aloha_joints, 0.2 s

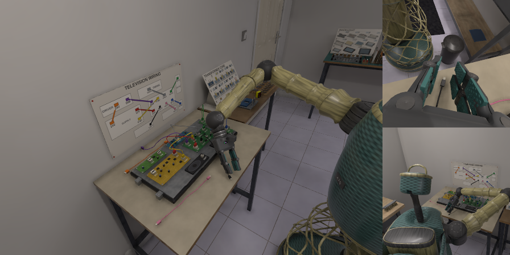R joints 105 53 68 116 137 63 -78, 569 -92 69, -39 55 -73, 82 57 -1, 30. Torso joints 518. Base. Camera 584 549 718, 20 -81 -55, -98 -20 -7
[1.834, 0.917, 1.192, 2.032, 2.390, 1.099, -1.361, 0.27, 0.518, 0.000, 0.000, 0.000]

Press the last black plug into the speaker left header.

[1.888, 0.891, 1.145, 2.064, 2.278, 1.063, -1.254, 0.21, 0.518, 0.000, 0.000, 0.000]
